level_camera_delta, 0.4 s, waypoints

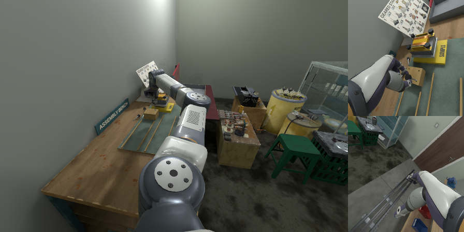R 570 280 -19, 0 100 0, 99 0 12, 96, tips 15 -12 123, 21 106 124, 4 106 125, -13 107 122, -28 104 102. L -127 408 842, -1 100 3, 50 3 -87, 7, tips 15 -31 124, 16 -61 125, 6 -44 66, -10 -41 59, -21 -41 53. Base. Head 83 31. Camera 551, 0 52 85, 100 0 0

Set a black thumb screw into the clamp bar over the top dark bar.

R500500500 L589472507497551500493t501487497i502513496m500499497r500499497l500499498 B500500500
